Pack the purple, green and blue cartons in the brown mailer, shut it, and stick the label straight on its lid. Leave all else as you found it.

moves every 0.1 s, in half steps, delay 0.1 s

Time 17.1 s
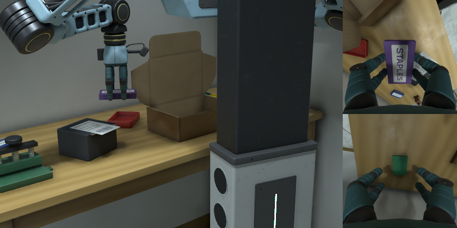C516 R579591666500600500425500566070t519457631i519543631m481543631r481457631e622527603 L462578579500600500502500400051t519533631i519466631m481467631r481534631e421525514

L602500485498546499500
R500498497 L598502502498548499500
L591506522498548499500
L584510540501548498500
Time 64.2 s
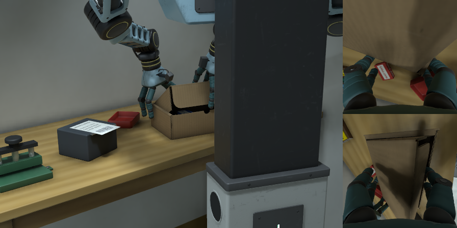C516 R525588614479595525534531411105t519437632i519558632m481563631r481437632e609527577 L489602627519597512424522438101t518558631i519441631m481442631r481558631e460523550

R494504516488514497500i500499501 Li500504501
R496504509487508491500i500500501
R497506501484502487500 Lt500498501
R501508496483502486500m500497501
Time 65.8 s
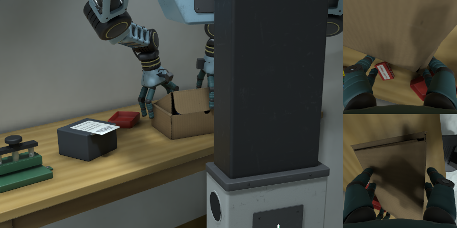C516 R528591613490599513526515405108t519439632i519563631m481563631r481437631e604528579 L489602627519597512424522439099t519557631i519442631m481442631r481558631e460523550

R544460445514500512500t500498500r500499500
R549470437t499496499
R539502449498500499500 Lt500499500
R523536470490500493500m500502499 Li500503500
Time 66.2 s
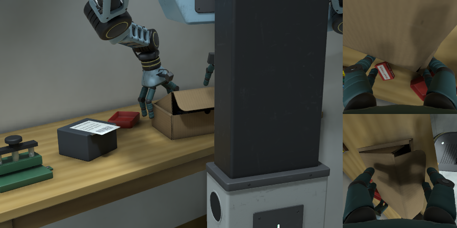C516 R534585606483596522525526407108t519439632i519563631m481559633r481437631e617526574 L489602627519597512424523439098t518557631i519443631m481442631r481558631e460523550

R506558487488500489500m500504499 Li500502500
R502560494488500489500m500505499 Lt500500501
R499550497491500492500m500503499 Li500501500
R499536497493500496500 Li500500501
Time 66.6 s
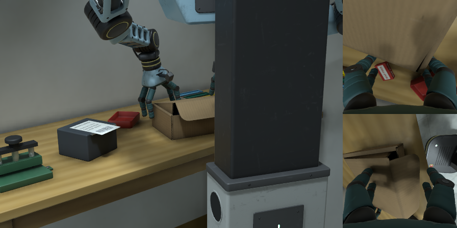C516 R537593602487598517526520405111t518436631i519563631m481561632r481437631e617527573 L489602627519597512424523439097t518557631i519444631m481442631r481558631e460523550

R498522499 Lt500500499i500499500
Rt501501500
R500508500 Li500499500
Rr500501500 Lt500501500
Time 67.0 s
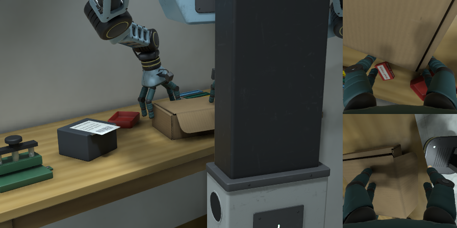C516 R537597602489598515526518405112t518436630i519563631m481563631r481436631e615528573 L489601626519597512424523439097t518557631i519444632m481442631r481558631e460523550

Rt500502501 Li500498499
Rt500502501
hold
R501496498 L498488499
R503476495t500503502 L494470501i500499500
R502450489 L488448504500506500500i500499500
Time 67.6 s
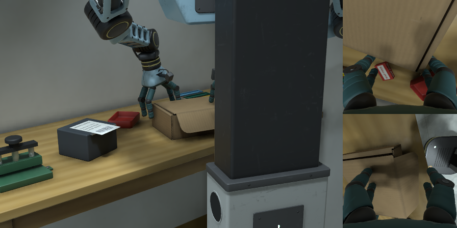C516 R537596602489598516526518405111t519436630i519563631m481563631r481437631e615528573 L489601626519597512424523439100t518558631i519442631m481442631r481558631e460523550

R501422484 L479432506500514500500
R487410469498496499500t500501500 L472432506500524500500
R459412453501490496500t500499499 L469446506500532500500i500501500
R432422440500484493500 L471464507500534500500
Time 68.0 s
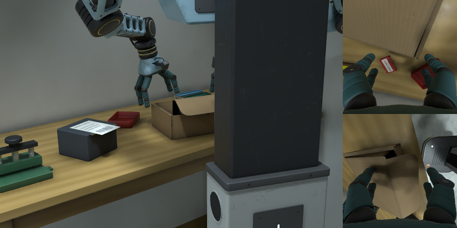C516 R537586600489598514526517405108t519439632i519563631m481563631r481437631e617526575 L486592628520597510420522444101t518558631i519441631m481442631r481558631e455520550

R415430433501480491500e410520527 L474478507500528500500
R421444438500482493500t500499500 L482488505500520500500
R436458448502486494500
R458472465501492496500 L499496497
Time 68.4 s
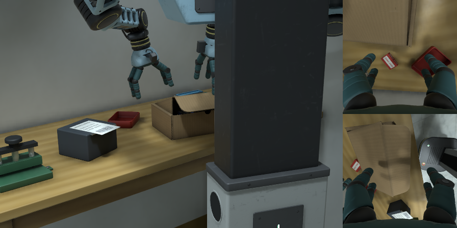C516 R524573589492599514537516408110t519437631i519563631m481563631r481437631e605528579 L482587629522597507412522459100t518558631i519442631m481442631r481558631e454517552

hold
hold
hold
hold
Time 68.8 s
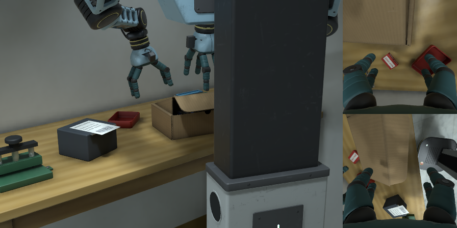C516 R519570585494599514540515410110t519437631i519563631m481563631r481437631e598529580 L481586629522597506411522461100t518558631i519442631m481442631r481558631e455517552

B502496500
B506484500
B511470500
B514463500
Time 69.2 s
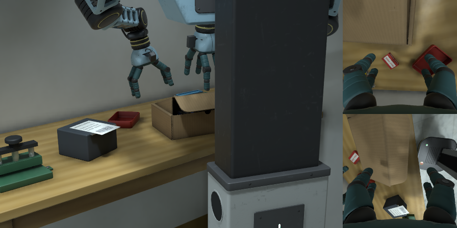C516 R520570586494599514540515410110t519437631i519563631m481563631r481437631e600529582 L482586630522597507411523461100t518558631i519442631m481442631r481558631e457517554

B513467500
B508480500
hold
hold
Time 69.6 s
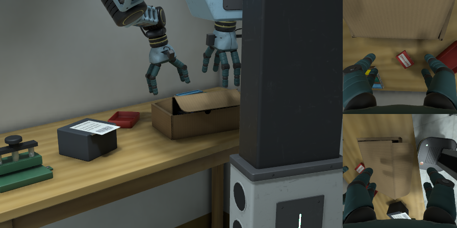C516 R534571597492599513540515409110t519437631i519563631m481563631r481437631e611529590 L496587641521598506411521460100t518558631i519442631m481442631r481558631e468516562

hold
hold
hold
hold
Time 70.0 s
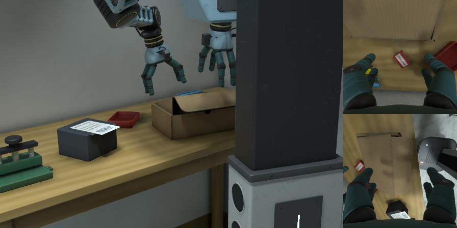C516 R530570594494599514540515410110t519437631i519563631m481563631r481437631e610529590 L492586638522597507411523461100t518558631i519442631m481442631r481558631e467517562

hold
hold
hold
hold
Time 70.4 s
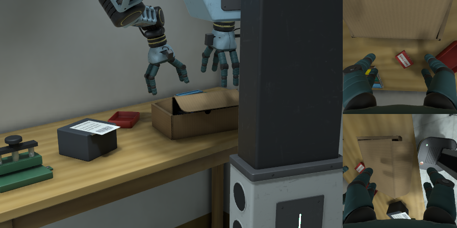C516 R532570595493599514540515410110t519437631i519563631m481563631r481437631e611529590 L494586639521597506411522461100t518558631i519442631m481442631r481558631e467517562

hold
R501518503506500502500 L503512495
R498536506513500506500 L504526491
R496558507519500508500 L506546484
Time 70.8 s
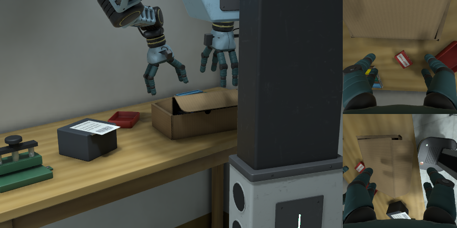C516 R532571595493599514540516410110t519437631i519563631m481563631r481437631e611529590 L494587639522597506411522461100t518558631i519442631m481442631r481558631e467517562

R497568505521498509500 L506556480
R499572502521498509500 L507558478500498500500
R499568497519500508500 L509552479
R502566494517500507500 L508540481
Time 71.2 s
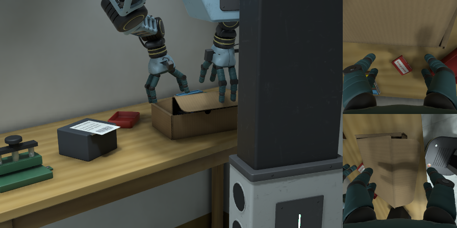C516 R531582597489596525540528412110t519437631i519563631m481563631r481437631e613531587 L495596637522597506411522460100t518558631i519442631m481442631r481558631e470520561

R502560494516500508500 L507526483
R499546502513500506500 L504514486
R494530513511500505500
R491516521
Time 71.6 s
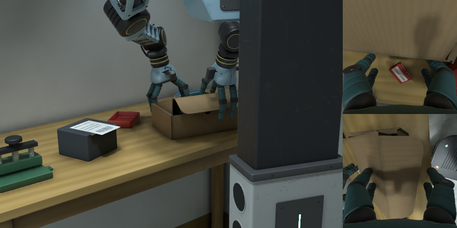C516 R531592597485593534538538416111t519437631i519563631m481563631r481437631e615534583 L496602634521597506411522460100t518558631i519442631m481442631r481558631e471522559

R489504527
R485490533496500499500t500501500
R482478538492502497500
R485472540490508501500
